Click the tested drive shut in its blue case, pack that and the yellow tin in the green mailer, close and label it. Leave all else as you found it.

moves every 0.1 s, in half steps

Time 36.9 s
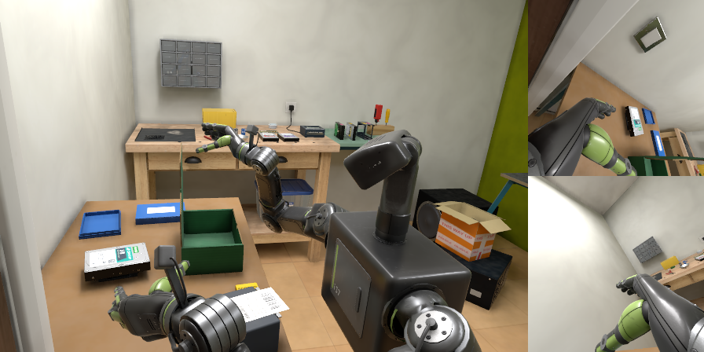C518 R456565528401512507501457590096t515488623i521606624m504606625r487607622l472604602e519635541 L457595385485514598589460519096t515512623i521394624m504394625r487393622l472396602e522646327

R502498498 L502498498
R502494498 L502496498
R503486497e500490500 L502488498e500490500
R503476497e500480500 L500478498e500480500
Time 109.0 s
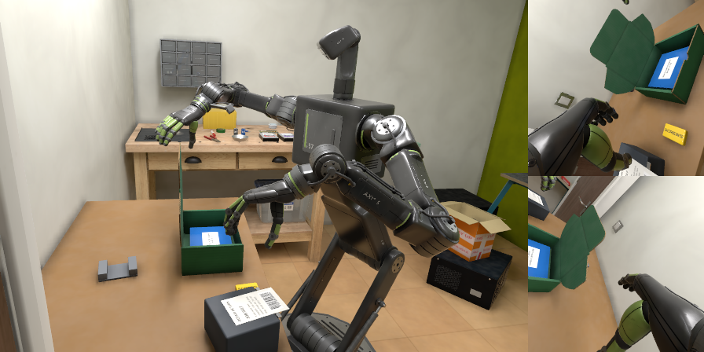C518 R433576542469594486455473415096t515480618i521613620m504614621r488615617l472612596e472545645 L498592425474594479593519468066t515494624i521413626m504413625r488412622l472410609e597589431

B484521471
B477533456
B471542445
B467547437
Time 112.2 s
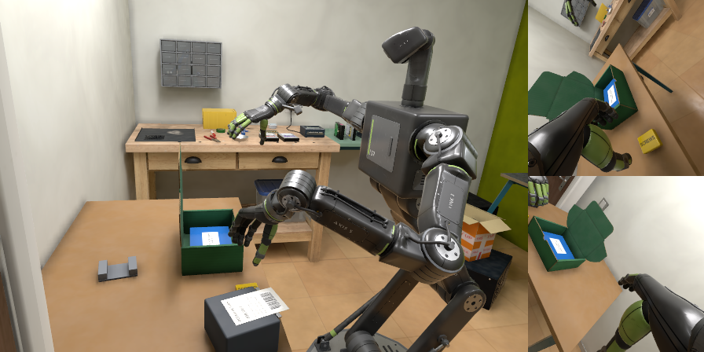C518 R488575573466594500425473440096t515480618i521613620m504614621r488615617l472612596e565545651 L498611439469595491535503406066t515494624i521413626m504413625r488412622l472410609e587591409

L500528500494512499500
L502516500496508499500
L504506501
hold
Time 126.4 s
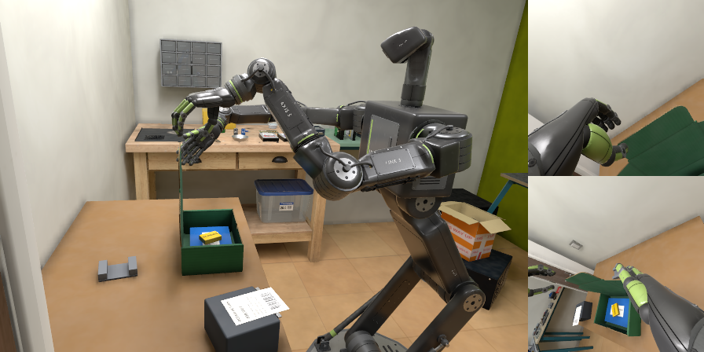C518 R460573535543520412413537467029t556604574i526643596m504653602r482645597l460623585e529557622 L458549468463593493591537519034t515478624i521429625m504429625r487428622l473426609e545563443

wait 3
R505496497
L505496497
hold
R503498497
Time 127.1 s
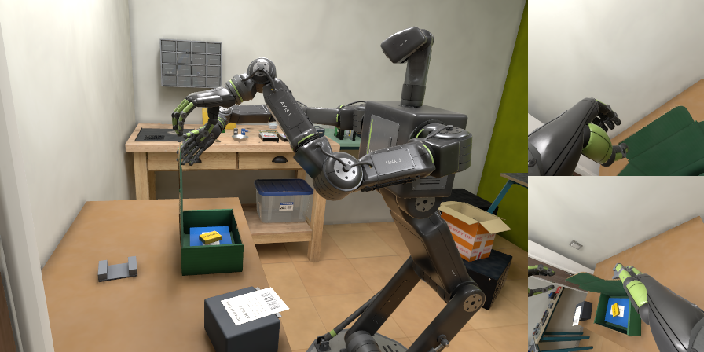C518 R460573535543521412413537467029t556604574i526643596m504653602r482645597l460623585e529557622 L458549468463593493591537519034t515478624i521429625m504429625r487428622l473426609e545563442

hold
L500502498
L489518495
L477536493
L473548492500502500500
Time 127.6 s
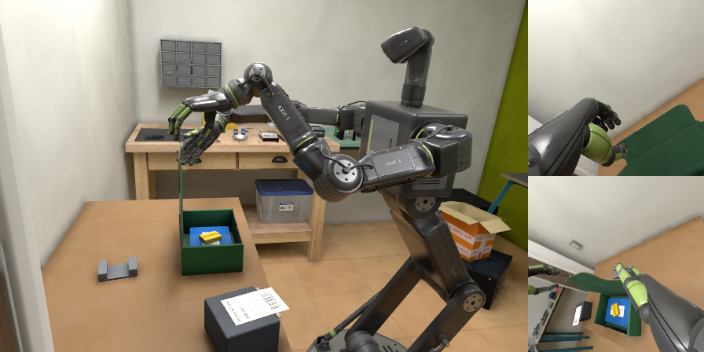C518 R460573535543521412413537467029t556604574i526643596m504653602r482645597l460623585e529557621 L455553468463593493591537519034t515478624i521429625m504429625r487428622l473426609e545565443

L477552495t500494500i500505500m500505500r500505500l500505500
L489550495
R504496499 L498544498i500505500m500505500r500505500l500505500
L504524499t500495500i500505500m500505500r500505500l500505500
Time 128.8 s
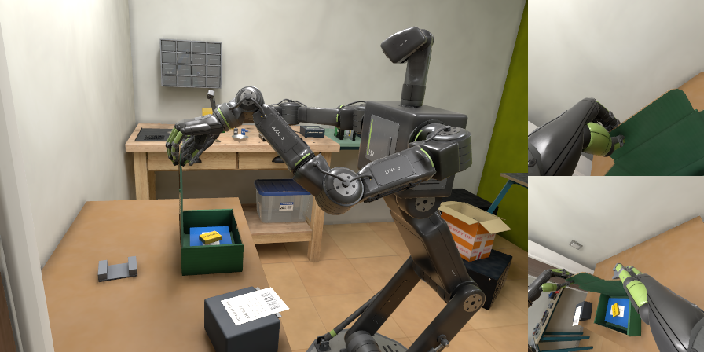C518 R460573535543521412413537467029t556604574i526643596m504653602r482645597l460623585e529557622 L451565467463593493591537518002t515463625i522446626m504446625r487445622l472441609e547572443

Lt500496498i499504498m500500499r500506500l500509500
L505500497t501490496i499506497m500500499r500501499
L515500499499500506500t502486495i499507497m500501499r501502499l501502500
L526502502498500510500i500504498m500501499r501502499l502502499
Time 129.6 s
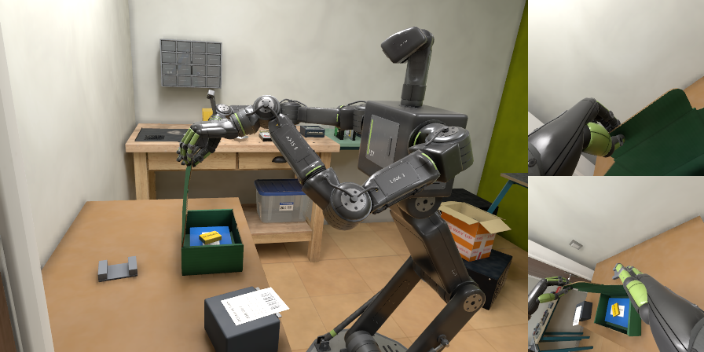C518 R460573535543521412413537467029t556604574i526643596m504653602r482645597l460623585e529557622 L459566469452587490586549517000t516462624i521448625m504447624r487447622l472445609e552580438

L536514502496498528500
L534520502495500532500e541548474
L531526501494500534500
L527530500496498534500
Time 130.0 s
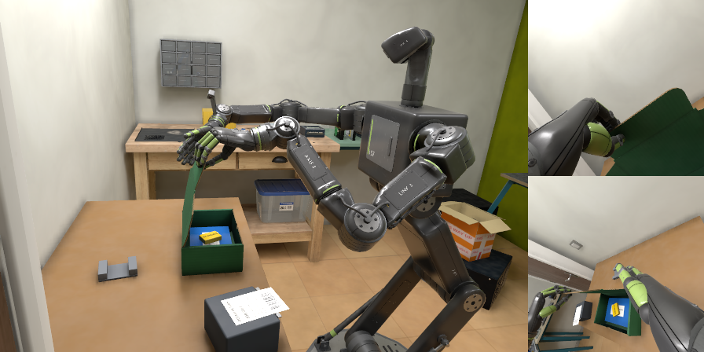C518 R461573535543521412413537467029t556604574i526643596m504653602r482645597l460623585e529557621 L466567470433573487572568513000t516462624i521448625m504447624r487447622l472445610e560590433

L521536499496498536500
L515542499494498536500
L509546496494498534500
L505546495496498534500t499492497i499507498m500503499r501504498
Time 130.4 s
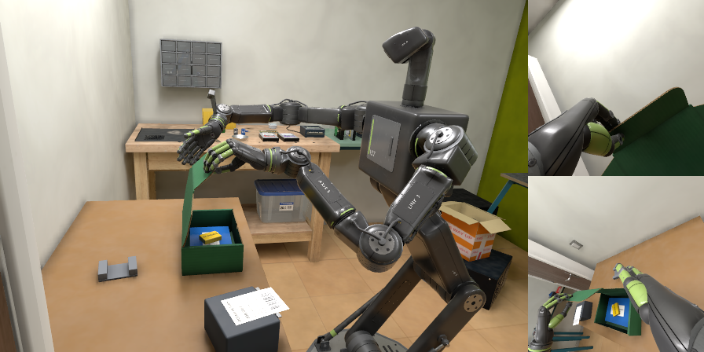C518 R461573535543521412413537467029t556604574i526643596m504653602r482645597l460623585e529557621 L470572471416552483551585510000t516460624i522446626m504446625r487446622l472445609e571602432

L501542496497498532500
L499538496495500532500
L499536496495500530500e529532517
L495534495496498526500e521524517
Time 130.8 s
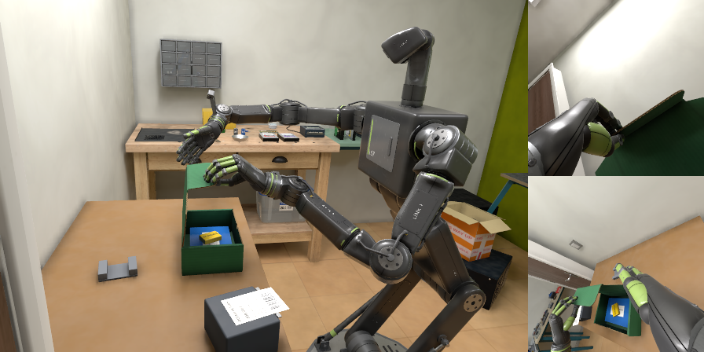C518 R460573535543521412413537467029t556604574i526643596m504653602r482645597l460623585e529557621 L470578471406530482530595506000t516461624i521447626m504446624r487447622l473447609e579611435

L491532494495498521500
L489532493496498520500
L487530493498500518500r500502499
L487526493499500514500t500492498i499505498m500502499r500501499
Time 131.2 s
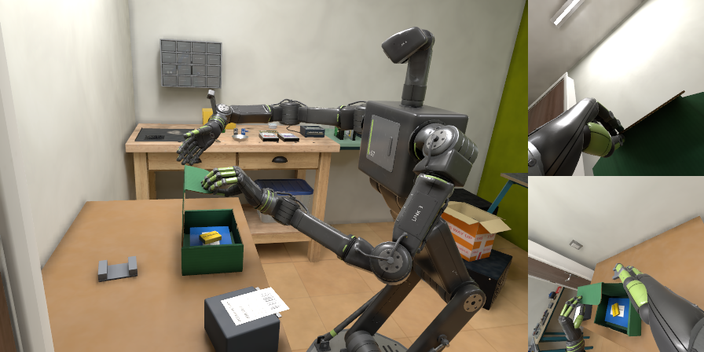C518 R460573535542521412413537467029t556604574i526643596m504653602r482645597l460623585e529557621 L468583471403514481514599503001t515462624i521446626m504446625r487447622l473447609e581614438

L493516494498500508500t500497499i500502499m500501499r500501500
L499504496t500501500i500499500m500500499r500499500l500499500
L505492497t500503500i500498500m500498500r500497500l500496500
L511482496t500505500i500496500m500496500r500495500l500494500
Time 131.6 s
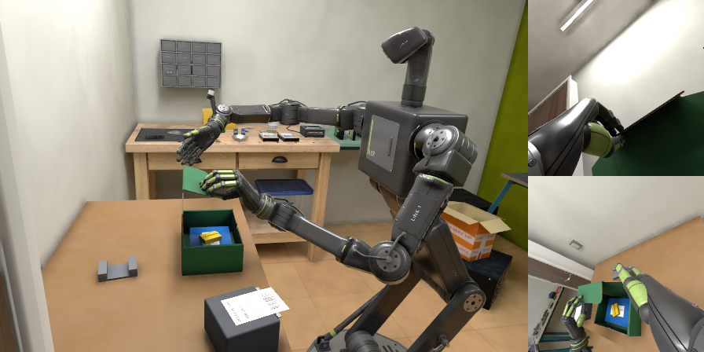C518 R460573535543521412413537467029t556604574i526643596m504653602r482645597l460623585e529557621 L467583470402510481510600502004t515463624i521444626m503444625r487445622l473446609e580614438

L530474493t500516500i500482499m500485500r499479501l499482500
L551468483503500497500t500516500i500480499m501485499r500481499l499481501
L559470468514504491500i499479496m501482499r501488498
L555476455525506487500i499494499m501486499r501496499l500492500
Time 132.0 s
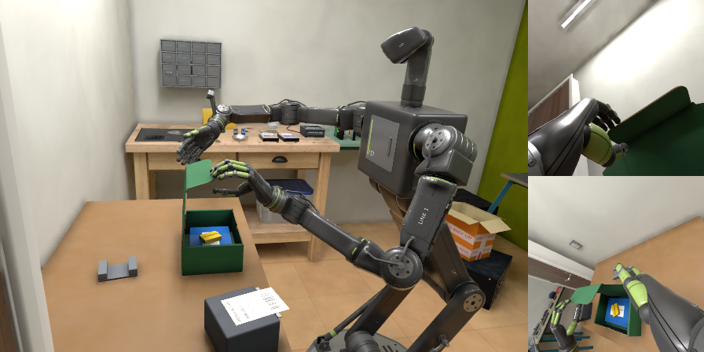C518 R460573535543520412413537467029t556604574i526643596m504653602r482645597l460623585e529557621 L476578467403515483514599506039t515479624i521423625m504426624r487426621l472426610e587615434

L542486450532508485500i500502500m500494500
L528496451533510483500m500503501
L521500453533510483500i500503501m500506501
L519498453533510483500m500505501r500501500e522474456
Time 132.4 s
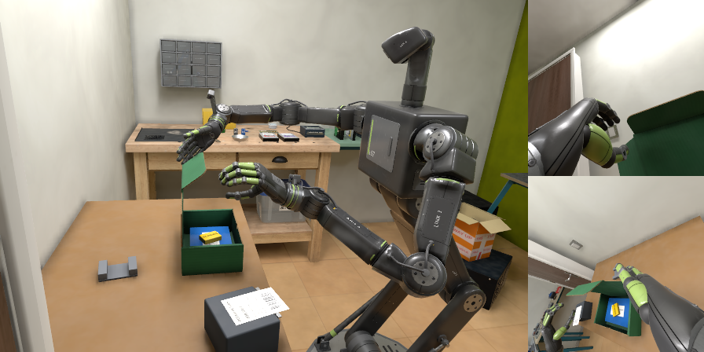C518 R460573535543521412413537467029t556604574i526643596m504653602r482645597l460623585e529557621 L483577457405529495527592528042t515481624i521425625m504423625r488425622l472423609e595613426

L517498455533510483500e519468453
L514500456533510483500e518468455
L510502457533510481500e516468458
L503502458533508481500e511464461
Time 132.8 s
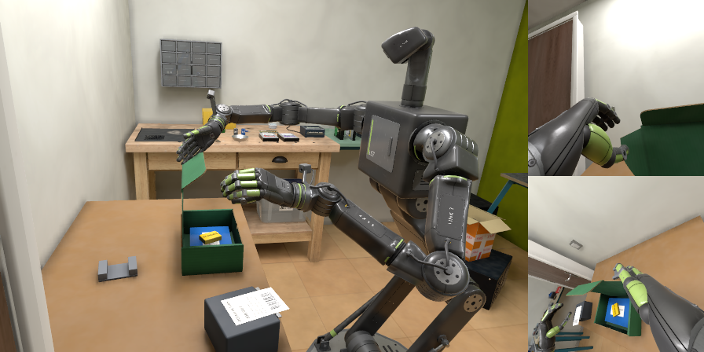C518 R460573535543521412413537467029t556604574i526643596m504653602r482645597l460623585e529557621 L486578448410541511541578547040t515481624i521425626m504425625r488425622l472423609e600606416

L499502461533508483500e508462465
L492504463533510483500e506462466
L486506464533510483500e501462469
L481506465533510481500
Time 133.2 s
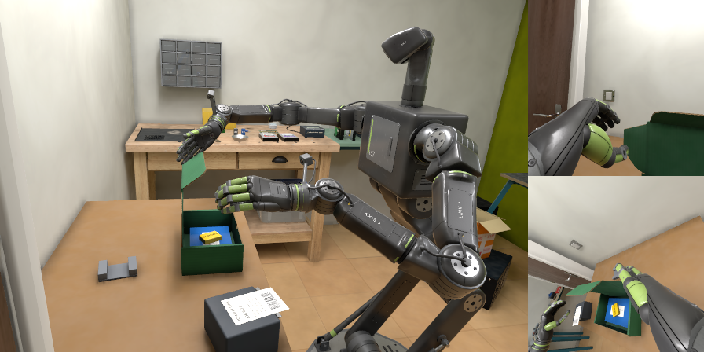C518 R460573535543521412413537467029t556604574i526643596m504653602r482645597l460623585e529557621 L484580441417548528554559560040t515481624i521425626m504425625r488425622l472423609e601598409

L477508468533510481500
L472508471533510483500
L465508474533510483500
L463510473533510481500
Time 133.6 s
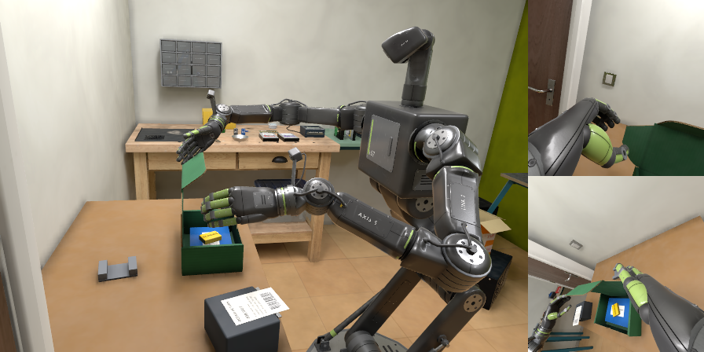C518 R460573535543521412413537467029t556604574i526643596m504653602r482645597l460623585e529557621 L477582435427549547566534567040t515481624i521425626m504425625r488425622l472423609e598590404

L463508475533510483500
L465508476530508484500
L470506479526508485500
L475506484522506486500
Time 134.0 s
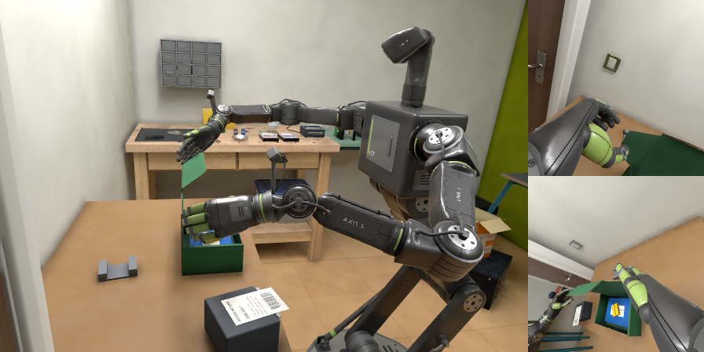C518 R460573535543521412413537467029t556604574i526643596m504653602r482645597l460623585e529557621 L470584430436545562573510568040t515481624i521425626m504425625r488425622l472423609e592583403

L480504487517504489500
L487502493514504493500e481486502
L495498497
hold
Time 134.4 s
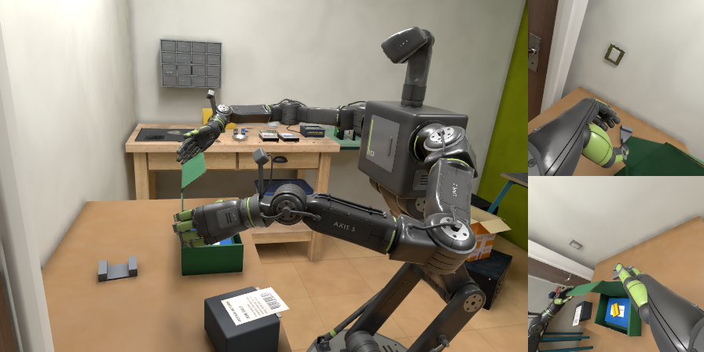C518 R460573535543521412413537467029t556604574i526643596m504653602r482645597l460623585e529557621 L466585428440542568575500566040t515481624i521425626m504425625r488425622l472423609e588580403

hold
hold
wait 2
L501500504
hold
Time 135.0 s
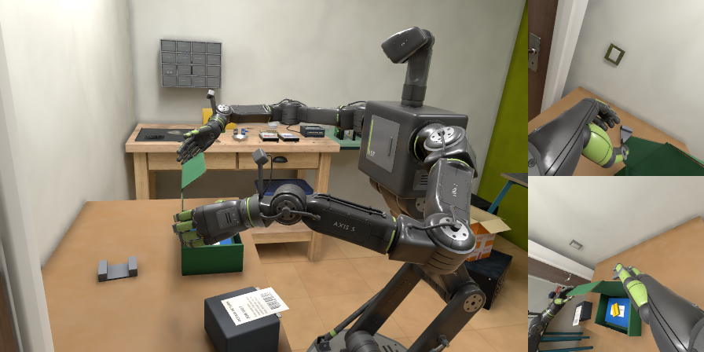C518 R460573535543521412413537467029t556604574i526643596m504653602r482645597l460623585e529557621 L466585428440542568575500566040t515481624i521425626m504425625r488425622l472423609e588580403

hold
hold
R499502494 L495504513
R495508487 L484510527
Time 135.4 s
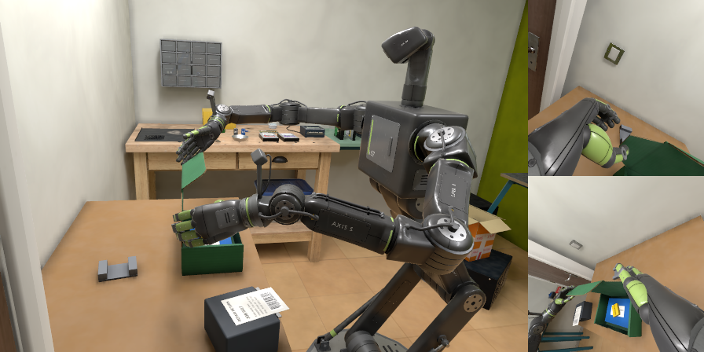C518 R460574534543521412413537467029t556604574i526643596m504653602r482645597l460623585e529557621 L465586430440542568575500566040t515481624i521425626m504425625r488425622l472423609e587581403

R488512479e484520472 L477516538
R484516478 L474518541500498500500t500495500i500505500m500505500r500505500l500505500
R485518474 L477516538
R486516472 L481512530i500506500m500505500r500505500l500505500
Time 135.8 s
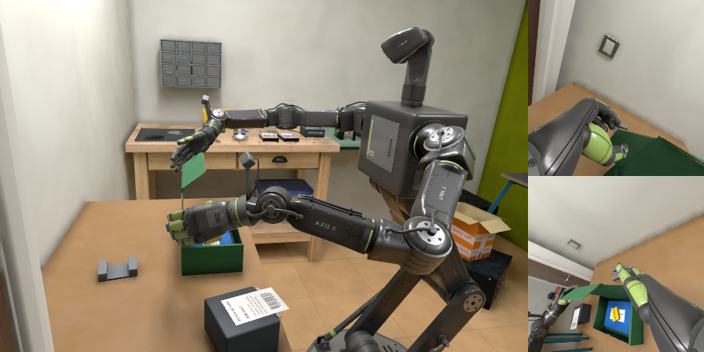C518 R456578529543520412414538467029t556604574i526643596m504653602r482645597l460623585e526561615 L459590438440542568575500567032t515477624i521430626m504430625r488430622l472427609e581585409

R488516471 L492504517t500496500i500506500m500505500r500505500l500505500
R492514473 L501500506t500496500i500506500m500505500r500505500l500505500
R501508476 Lt500496500i500506500m500505500r500505500l500505500
R511504480 Lt500496500i500506500m500505500r500505500l500506500
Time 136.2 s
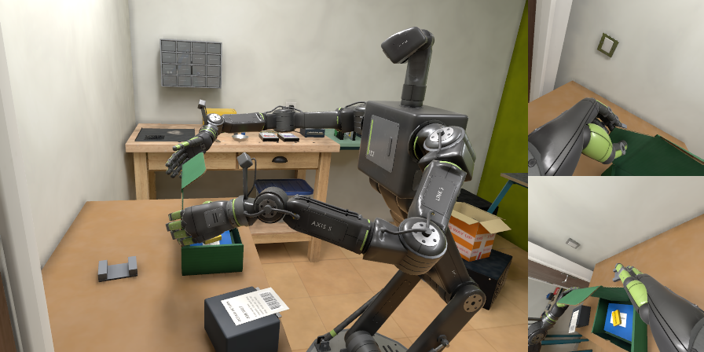C518 R455581523543521412413537467029t556604574i526643596m504653602r482645597l460623585e523562610 L458591439440542568575500567021t515473624i521437626m504436625r488436622l472433609e580586410

R516502485 Lt500496500i500506500m500505500r500505500l500506500
R516500491500502500500 Lt500496500i500506500m500505500r500505500l500506500
R522498495500506500500 L509498504500494500500t500496500i500506500m500505500r500505500l500506500
R528498496500508500500 L519498506500488500500t499495500i500506500m500505500r500500499l500506500
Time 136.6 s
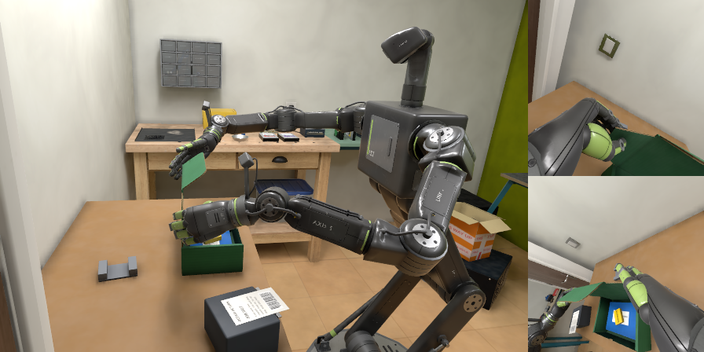C518 R458581520540521411413538469029t556604574i526643596m504653602r482645597l460623585e525563612 L459591440438542566573500569010t516468624i521444626m504442625r487441622l472441609e580586410

R532498495500510500500 L524498512500486500500t499495500i500506500m500505500r500499500l500506500
R534498495500514500500 L526498512500484500500t500495500m500505500l500505500
R534500493500514500500 L528498513500482500500t500495500m500503500
R537500490500514500500 L527500514500480500500t501497499i500504499m500501499r500502499l500506500
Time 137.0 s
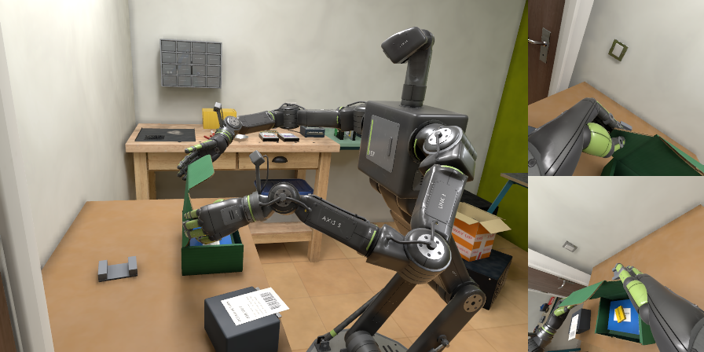C518 R465581519531521407410538478029t556604574i526643596m504653602r482646596l460623585e528561620 L464591441430543557563500577003t514465625i521448626m504445626r487438622l472447610e584592412

R538502486500516500500e510466521 L527500518500480500500t501493497i500506498m500502498r500503499e507526516
R539504482500516500500 L528500523500480500500t502489496i500508497m500504497
R540504478500516500500r500498503 L527500525500478500500i499506498
R539504474500514500500r500497504 L525502526500478500500t502490497m500505498r501504499
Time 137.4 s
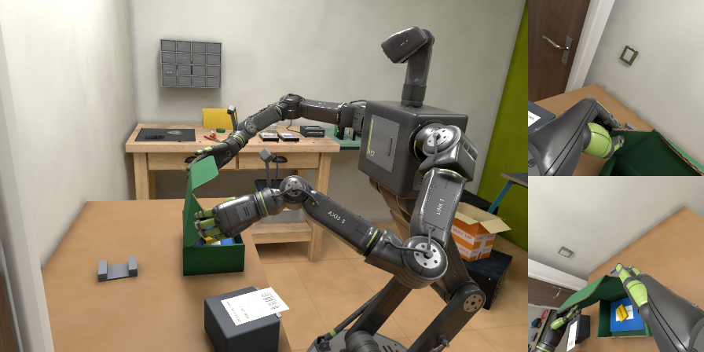C518 R471583515518521404408537490029t556604574i526643596m504653602r483648594l460623585e530551624 L469592445422543545550500587000t514462624i521449626m504445625r487439622l472451610e585598416

R536504469498512498500 L521502525500482500500i499506497
R529502474498510498500r499495506 L514502522500486500500i500508497
R521500478500508500500r499495505 L511500517500488500500
R517500477500510500500 L512500521500488500500
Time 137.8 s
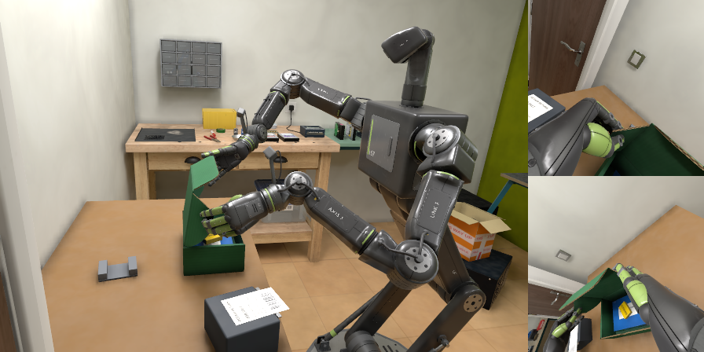C518 R476583510511520403407537498029t556604574i526643596m504653602r482645597l460623585e529528613 L472592448417542536539500592000t515462624i522449626m504446625r488442621l472451610e584603421

R518500473500510500500 L510500527500486500500
R518498473502508500500r500497503 L509500531500484500500
R517494477r501497504e497482469 L507500532500486500500
R515492481r501496504 L505500532500486500500
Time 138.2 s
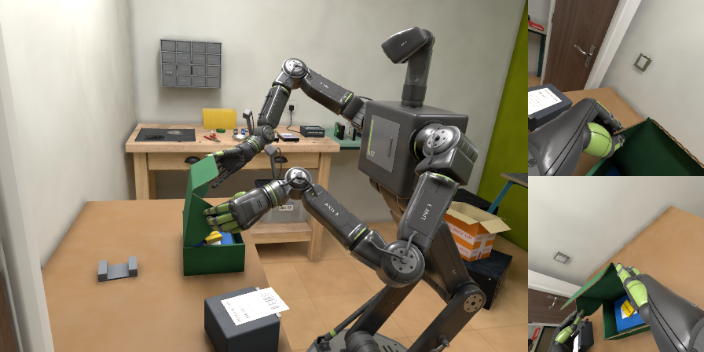C518 R479583506505521402407537503029t556604574i526643596m504653602r481645597l460623585e528517603 L473593452413542526528500596000t516462624i522448626m504447625r488442621l472451610e581607428

R512494484r502497504 L503498531500486500500m500501500e474506531
R510496484 L501498531500488498500
R510496484 L500498529498490498500
R507498485i500499501 L498498526498492500500
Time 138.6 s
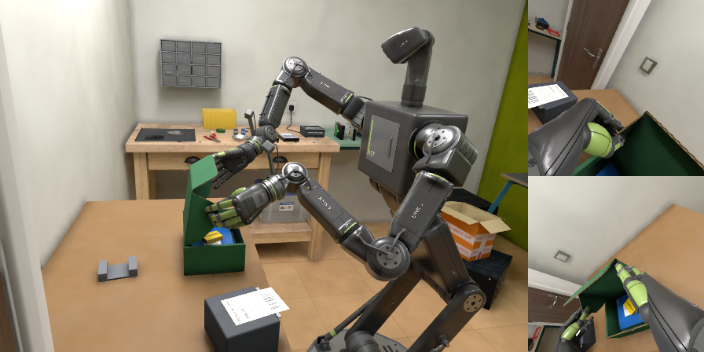C518 R480583503505521402407537503030t556604574i526644595m504654601r482643600l460623585e528516599 L473593456411542516518500598000t517462624i522446627m504448625r488442621l472451610e576608434

R505498487r501499501 L496498526500492500500
R508500492r500501499 L501502523500494500500
R513504497m501498502r500502497 L508506518t498491497
R518508500e494516509 L513512515
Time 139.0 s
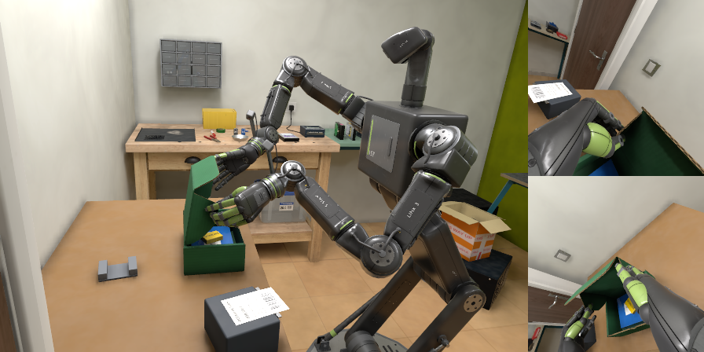C518 R482584502505521402407537503030t556604574i527644595m505654601r483644599l460623585e528515597 L474593458410541511512499599001t517462624i523445627m504447625r488442621l472451610e574609438

R522510501i501498503m500498503e493520513 L518516512
R522514501m500498503r499501499e493518511 L520520513
R524518501i500498503e494520509 L520524513i497513495
R522518503i500498503m500498502 L518526512
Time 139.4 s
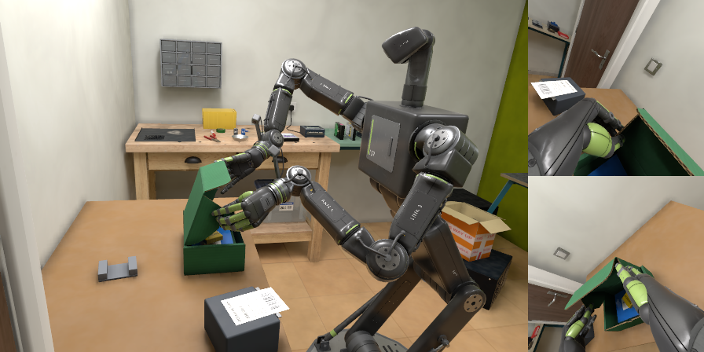C518 R486587502505521402407537503029t556604574i527644596m505653602r482645597l460623585e527518599 L478597459409541512513500599001t515462624i522445627m504447625r488442621l472451610e578612438

R520518502m500498502 L516528512
R516518500i500499501 L514526511
R515516499i500499501m499499500 L510524509
R510512500 L506520508
